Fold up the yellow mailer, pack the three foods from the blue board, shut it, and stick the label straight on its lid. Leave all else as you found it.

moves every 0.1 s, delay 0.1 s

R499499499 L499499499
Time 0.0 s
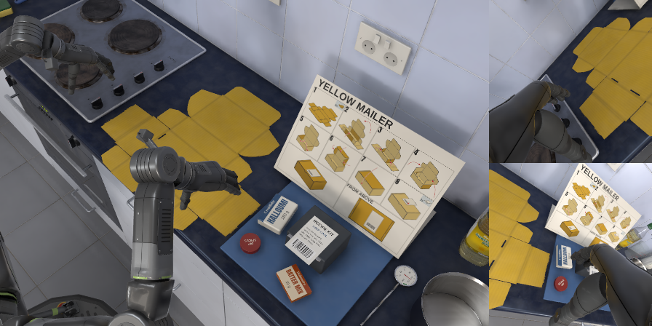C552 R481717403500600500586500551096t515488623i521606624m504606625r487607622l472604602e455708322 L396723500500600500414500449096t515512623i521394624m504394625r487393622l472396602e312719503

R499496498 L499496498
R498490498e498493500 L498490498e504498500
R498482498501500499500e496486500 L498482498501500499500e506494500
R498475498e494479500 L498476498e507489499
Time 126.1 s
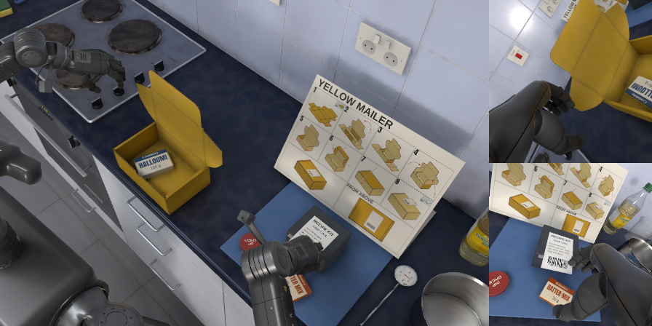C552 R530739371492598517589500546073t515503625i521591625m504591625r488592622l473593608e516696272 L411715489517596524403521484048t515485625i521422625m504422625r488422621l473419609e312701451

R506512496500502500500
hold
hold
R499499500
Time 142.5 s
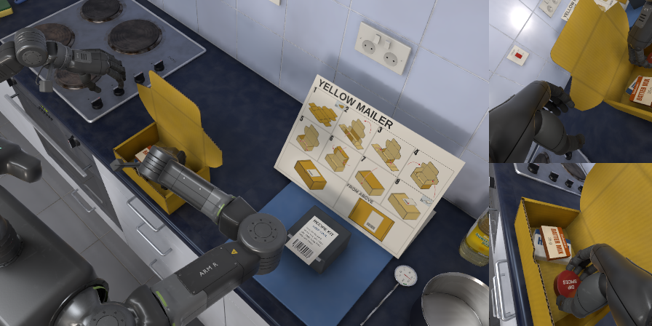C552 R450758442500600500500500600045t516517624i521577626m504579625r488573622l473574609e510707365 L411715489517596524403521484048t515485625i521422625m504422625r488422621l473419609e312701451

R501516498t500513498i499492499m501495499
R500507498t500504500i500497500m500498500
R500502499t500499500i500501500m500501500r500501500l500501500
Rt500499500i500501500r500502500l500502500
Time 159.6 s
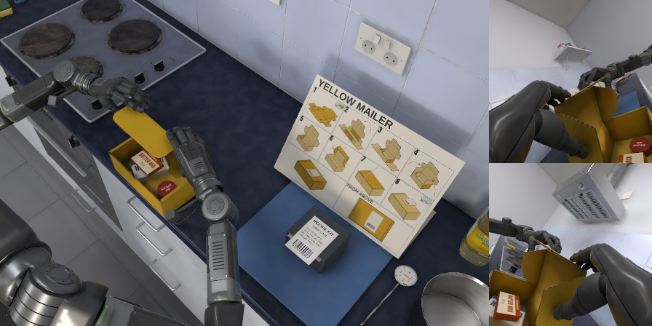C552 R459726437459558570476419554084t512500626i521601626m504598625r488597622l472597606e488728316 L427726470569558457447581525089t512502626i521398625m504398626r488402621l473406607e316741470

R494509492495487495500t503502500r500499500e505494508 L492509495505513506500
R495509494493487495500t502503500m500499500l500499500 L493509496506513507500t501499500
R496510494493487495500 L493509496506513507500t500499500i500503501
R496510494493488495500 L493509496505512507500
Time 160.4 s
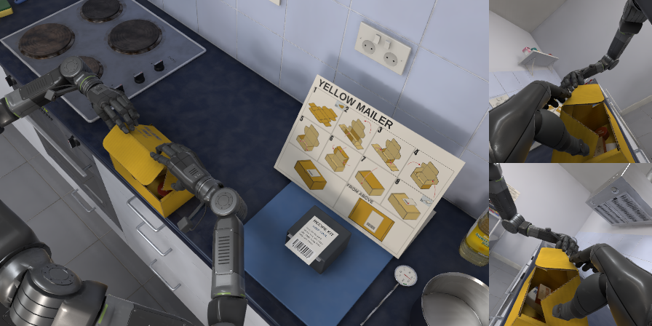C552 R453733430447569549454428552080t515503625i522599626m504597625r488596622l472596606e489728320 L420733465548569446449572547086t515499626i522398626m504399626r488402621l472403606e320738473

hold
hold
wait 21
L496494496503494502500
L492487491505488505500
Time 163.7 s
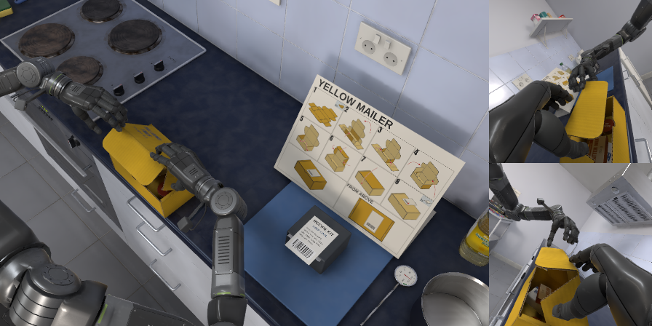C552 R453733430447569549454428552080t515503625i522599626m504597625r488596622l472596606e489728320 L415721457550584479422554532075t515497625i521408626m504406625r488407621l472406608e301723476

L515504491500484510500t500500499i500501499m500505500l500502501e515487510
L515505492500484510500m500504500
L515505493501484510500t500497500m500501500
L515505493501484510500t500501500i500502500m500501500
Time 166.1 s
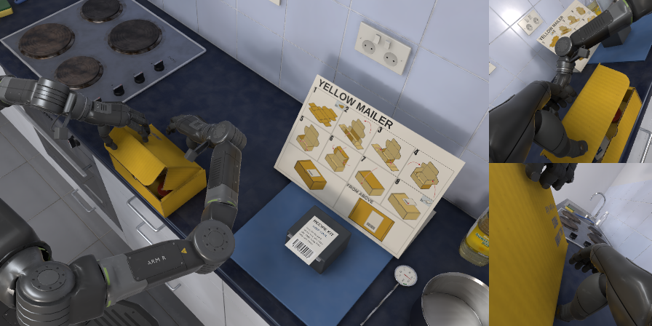C552 R456758472465592518439463570076t515502625i521594626m504592625r488593621l472594607e482722372 L429727450523597502404523484069t515495624i521411625m504411625r488410621l472408608e332716483

Rt500506500m500498500 Lt499500500
Rt500517500i500494501m500495500
Rt500499500i500499500m500501500 Lt499501500
Ri500500499m500502500l501498501
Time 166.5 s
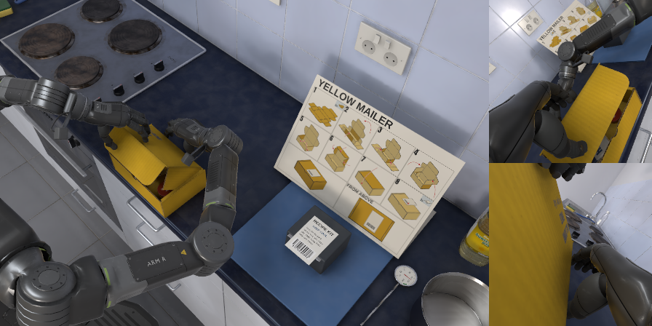C552 R455759472465592519439462570063t515512625i521591627m504589625r488593621l472594607e482724372 L429726450523597502404523484070t515495624i521411625m504411625r488410621l472408608e332716483

hold
hold
R500498498l500501500
hold
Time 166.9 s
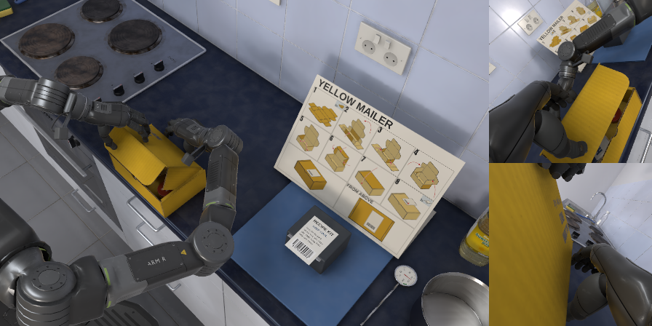C552 R455759472465592519439462570075t515502625i521592625m504592625r488593621l473592608e482724372 L429727450523597502404523484070t514496624i521411625m504411625r488410621l472408608e332716483

hold
R499499499 Lt500501500
Lt501500500
L499501499500502497500
R501499499 L499503499500505491500
L499506500500507487500t500499500
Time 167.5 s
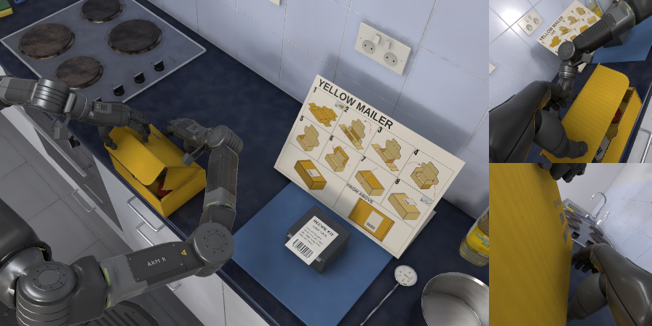C552 R455759472465592519439462570075t515502625i521592625m504592625r488593621l473594608e482724371 L429727450524597502404524485071t515496624i521411625m504411625r488410621l472408608e331716483

L499506501501508485500
L500507501501508484500
L500507501500508484500
L500508500499510486500
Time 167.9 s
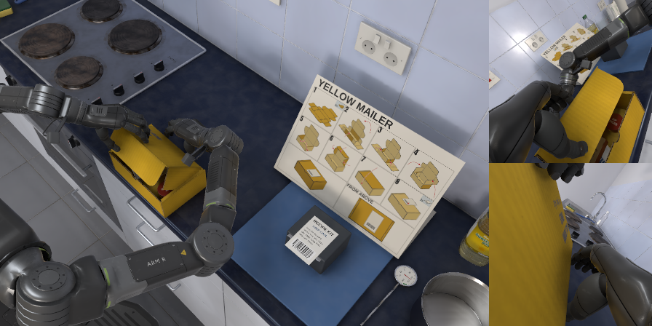C552 R455759472465592519439462570075t515502625i521592625m504592625r488593621l473594608e482724371 L429729450541591499409541494070t515496624i521411625m504411625r488410621l472409608e320723480

L500508501499512487500
L500509500499515488500
L501509500498516489500
L501509500499515492500
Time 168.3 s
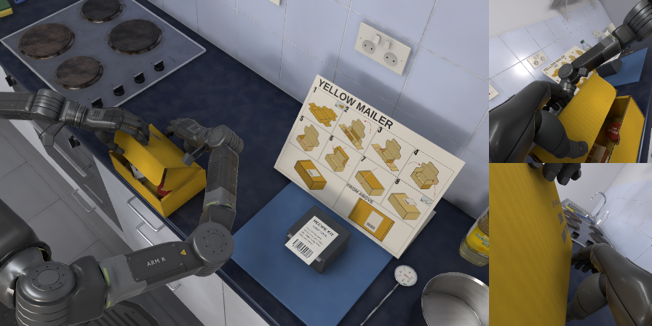C552 R455759472465592519439462570075t515502625i521592625m504592625r488593621l473594608e482724371 L430732450555583490417556507071t516496624i521410625m504411625r488410621l472409608e310725478

R500499499 L500509498499513496500t499498500
L499510496501512500500
L499510494501512502500
L500510493502511505500t497498501i501502501e510499503
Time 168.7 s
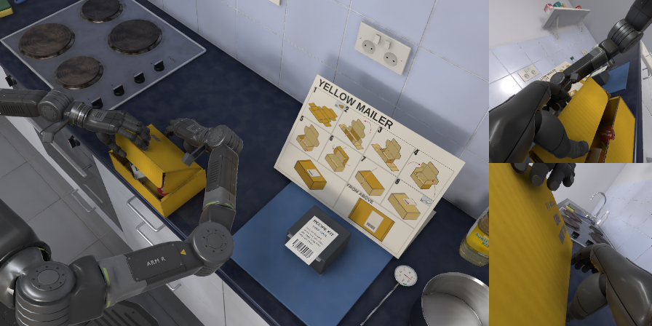C552 R455759472465592519439462570075t515502625i521592625m504592625r488593621l473594608e482724372 L429735450558579479423561520071t517496624i520410625m504411625r488410621l472409608e308721479

L500508492503509508500
L500506492505507510500i502504501
Ri501500500 L500505492506506510500t497499500i501501500r500502500l500502501
L501504493505504508500t499494500i501502500m500502500r500505500l500504501
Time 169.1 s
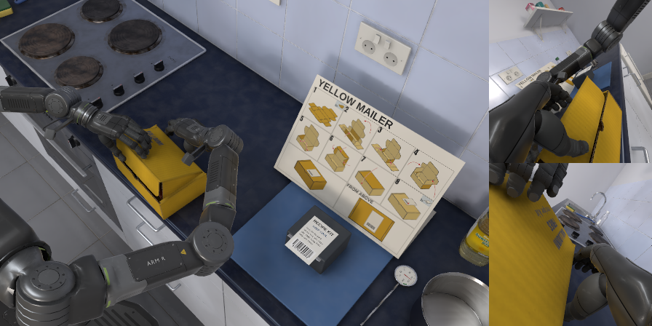C552 R455759472465592519439462570075t515502625i520592625m504592625r488593621l473594608e482723372 L429739448548584475422554531071t516496625i520410626m504411625r488410621l472409608e312720480

L501502495503502505500
hold
Lt499495500i500503501m500501500r500502500l500502500
Lt499495499i500503500m500502499
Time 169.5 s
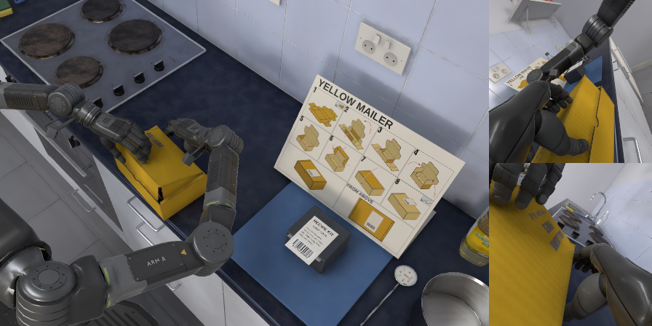C552 R455759472465592519439462570075t515502625i521592625m504592625r488593621l473594608e482723371 L429740447541588477419547536067t517493625i520411625m504413625r488415621l473413609e315718481

L500500498501499501500m500502500
L497500497503492502500t498500500i501501500m500499500r500498500l500498499
L494499495505483503500t498506500i501497500m500494500r500493500l500495499
L491500491505476505500t498510500i501495500m500492500r500490500l500493498e496505498
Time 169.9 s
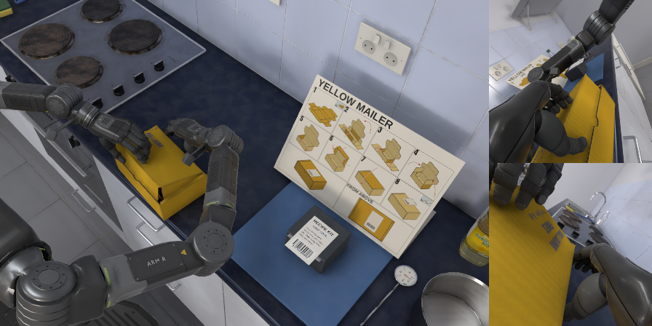C552 R455759472465592519439462570075t515502625i521592625m504592625r488593621l473594608e482724371 L428740446541590482416545531064t516491625i521410625m504413625r488415621l473413609e314717481

L491501487503472506500t500509500i500496500r500492500e507523494
L493506487501475506500i500498500
L494512490501484504500t500502500r500498500
L495518494501496503500m500499500
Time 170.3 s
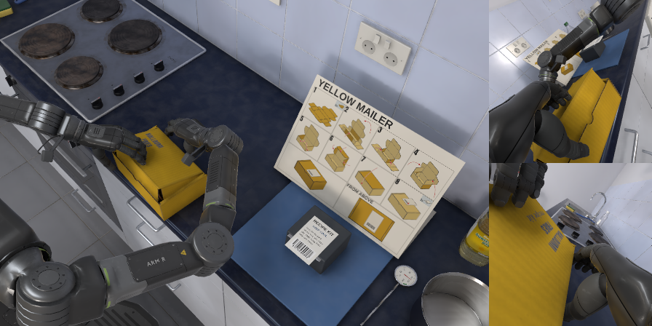C552 R455759472465592519439462570075t515502625i521592625m504592625r488593621l473594608e482724371 L425741443538593498408538504081t515501625i521404625m504406625r488406621l473407607e315722480

L495521497501504502500
L497516500500505501500i500502501
L498509500i500503501
Ri500500501 L499503499500501501500
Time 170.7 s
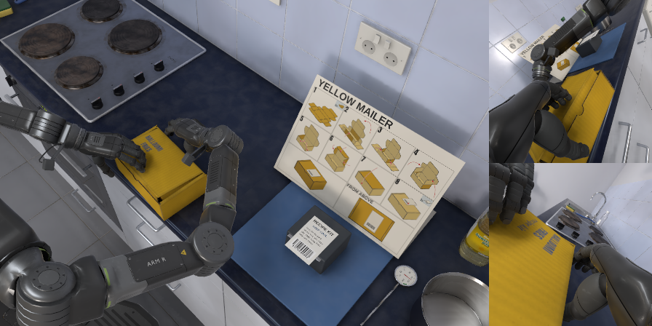C552 R455759472465592519439462570075t515502625i521592625m504592625r488593621l473594608e482724371 L423748442536593497407537506081t515501625i521404625m504405625r488405622l473407607e313725478

hold
L500500499i500503500
L500500499i500504500
L499504499m500501501
R500496500t500497500i500502499m500502500r500502500l499502499 L499508498
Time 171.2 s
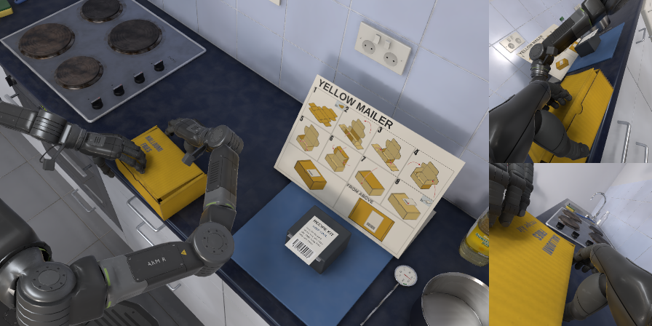C552 R455759472465592519439462570075t515502625i521592626m504592625r488593621l473594608e482724371 L423748442536593497407536506081t515501625i521405625m504405625r488405622l473407607e313725478

R504480503i500503499 L499510498i499503500m499501500
R509460505500499499500t500502500i500501499m500497500r500496500l500497501 L499509498
R514444497499496498500t500509500i500494500m500490500r500490500l500493501 Lm500502500
R518441486497492495500t500510500i500488500m500488500r500487500l500488501e510460504 L499499499i500500501
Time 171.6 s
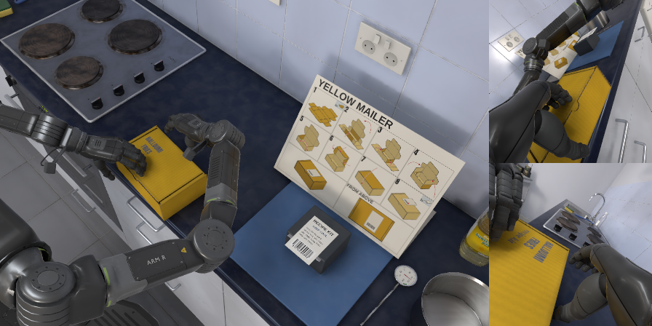C552 R457753473465592519439462570079t515500625i521594625m504593625r488593621l473592608e482720373 L423752442536593497407536507080t515501625i521408625m503405625r488405622l473407607e312727477

R527450472495486492500t500510500i500487500m500488500r500487500l499490500 L500479499i500499500
R534464462493481489500t500510500i500488500m500489500r500490500 L500459500500501500500t500499500i500504500m500503500r500503500l500507502
R540479455492477488500t500509500i500495500m500495500r500495500l499500499 L503450505501505502500t500493500i501509500m500507500r500509500l500514502
R542489452493476487500t500503500i500495500m500496500r500497500l500498500 L504457512501510505500t500489500i501511500m500512500r500512500l500516501
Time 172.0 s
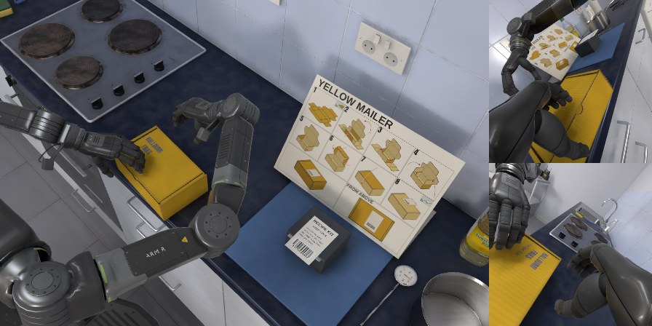C552 R466734464472596508425472560052t515512625i521580625m504578626r488578621l473578610e486706374 L423745442536593497407536507078t515500625i520408626m504407626r488405621l473408608e313724479

R541495451494476487500t500503500i500496500l500498500 L506471521500514508500t500490500i500511500m500512500r500512500l500512500
R541496451495477486500i500498500e506481492 L506482528500517509500t500490500i500511500m500512500r500512500l500504500
R540495450497476485500t500510498i500495499m500497499e509480488 L507489531500518509500t500490500i500512500m500512500r500512500l500504500
R539496451498476485500t500502500i500499500m500499500 L508492531500519509500t500490500i500506500m500505500r500505500
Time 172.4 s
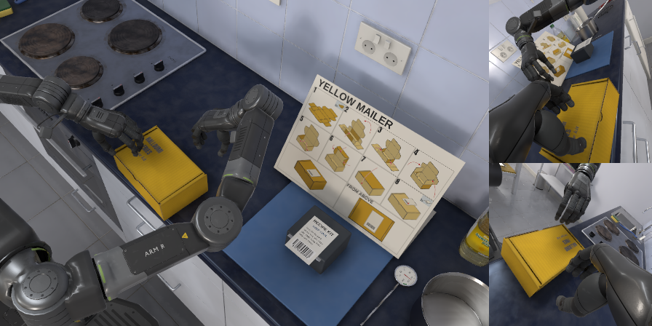C552 R483731445488599495407491536042t515518625i521575625m504574625r488575621l472577609e488699372 L425733450526596493406527522053t515489625i521422626m504420626r488420622l473425609e318712483

R538496452499476485500 L508494530500519509500t500490500i500504500m500506500r500505500
R537497453499476485500m500501500e510483475 L508495530500520509500t500497499i500504499m500503499r500503500
R536497452501476485500m500501500e512478466 L509496529500519509500t501488497i500509498m500507498
R536496450502476485500e513476459 L509496529501519509500t500498500i500501500m500501500
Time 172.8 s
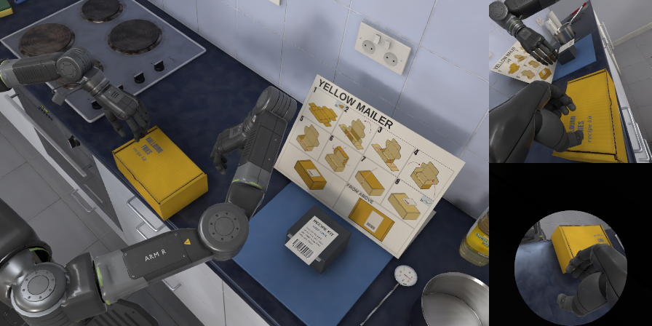C552 R498729428510599493401510505038t515520625i521574625m504573625r488575621l472577609e492693364 L427731462512599488412516545034t515478625i521430626m504429625r488428622l473427609e327709485

R537496448503476486500e510479454 L509496527501519509500t500491499i500503500m500501500
R537497447504476486500 L508498527501519509500t499504501i500495501m500498501
R536496447506475487500 L509497527501519510500
R535496448506476487500 L508498524501518509500
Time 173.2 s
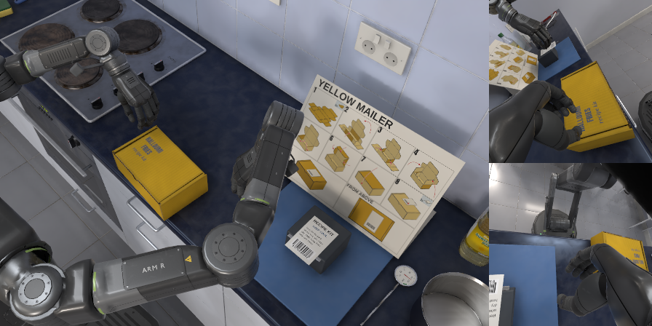C552 R514728409529596504408529475039t515520625i521574625m504574625r488575621l472577609e496685346 L431730473497599487425507566024t515471624i521434625m504431625r488429622l473427609e343705484

R536497447507476488500 L506498515501512506500i500499500
R535499448508476488500e497502443 L502499505
R528511454509476489500 L499499499
R520521464509477490500 L499499498
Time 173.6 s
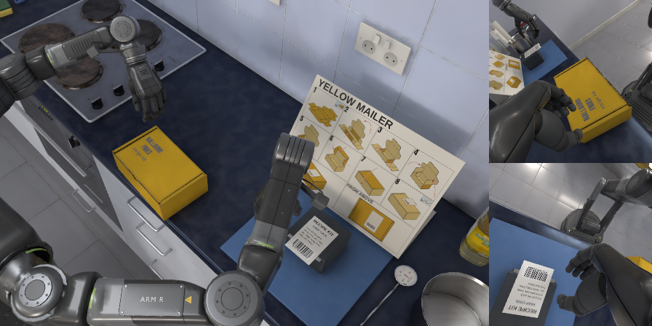C552 R528728389540589524426547452039t515520625i521574625m504574625r488575621l472577609e497686324 L433730479486598489437500578031t515476624i521430625m504430625r488429622l473427609e356700481

R511520479506484494500
R505509492
hold
hold
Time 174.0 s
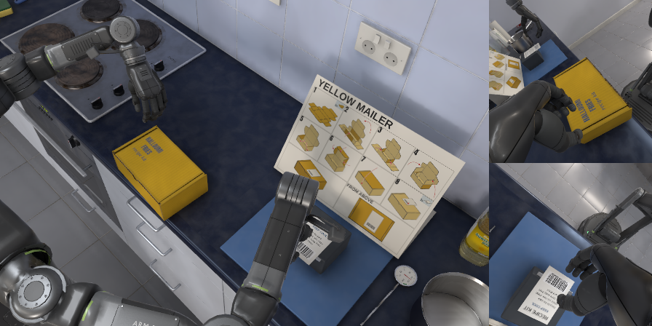C552 R534734380540582541442557442039t515520625i521574625m504574625r488575621l472577609e494689310 L433730478486598489437500578031t515476624i521430625m504430625r488429622l473427609e357700481

hold
hold
L498498499
R497498499 L497498499
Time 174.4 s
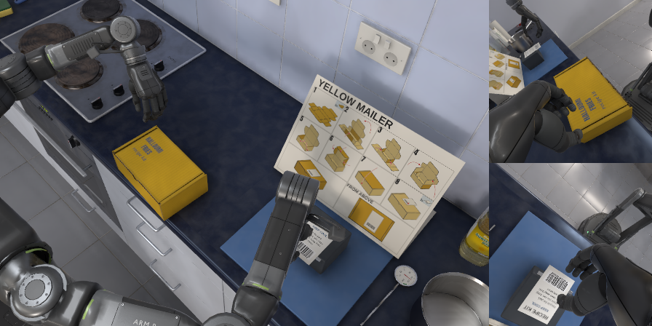C552 R534734380540582541442557442039t515520625i521574625m504574625r488575621l472577609e494689311 L433730479486598489437500578031t515476624i521430625m504430625r488429622l473427609e357700481

hold
hold
hold
hold
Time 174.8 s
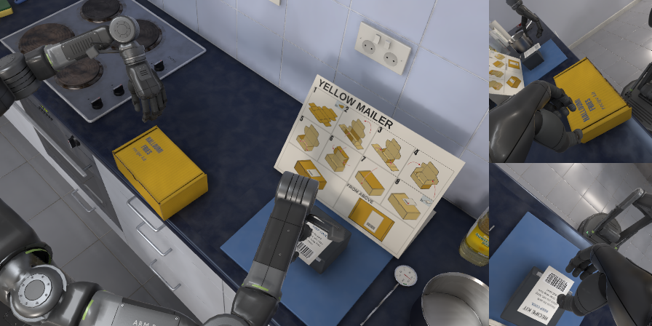C552 R534734380540582541442557442039t515520625i521574625m504574625r488575621l472577609e494689310 L433730479486598489437500578031t515476624i521430625m504430625r488429622l473427609e356700482

R498519501
R498537502
R500542503
R503529505
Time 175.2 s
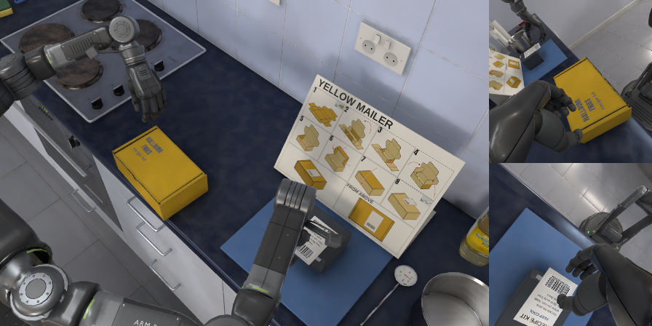C552 R534743381540582540442557442039t515520625i521574625m504574625r488575621l472577609e494691310 L433730478486598489437500578031t515476624i521430625m504430625r488429622l473427609e356700481

R508514511
R512504514t500504500i500497500m500497500r500498500l500498500
R510494512t500509500i500492500m500492500r500492500l500492500
R504488506t500513500i500488500m500488500r500488500l500489500
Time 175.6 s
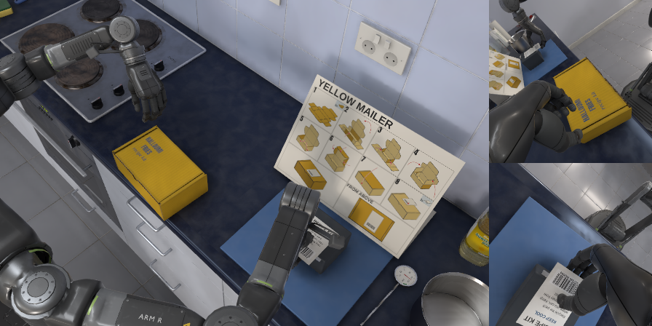C552 R538749385540582541442557442036t515521625i521572625m504573625r488574621l472576609e495693314 L433730478486598489437500578031t515476624i521430625m504430625r488429622l473427609e356700481

R499487501t500511500i500489500m500488500r500488500l500499500
R497491497t500505498i500498499m500499499r500494500l500499500
R496494496t500501500i500498500m500499500r500499500l500497500
R496495497t500503499i500498500m500499500r500498500l500491500
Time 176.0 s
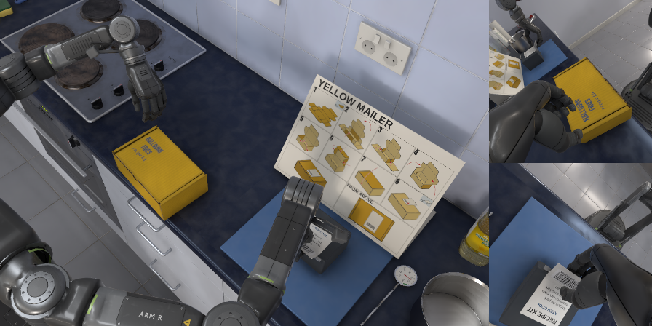C552 R538745385540582541442557442014t515533624i521562625m504563625r488562621l472570609e496693316 L433730478486598489437500578031t515476624i521430625m504430625r488429622l473427609e356700482

R496495498t501509498i500493499m500495500
R496496498t500501500i500498500m500498500r500498500l500498500
R497496498t500501500i500499500l500499500
Rt500504499i500497499m500499499
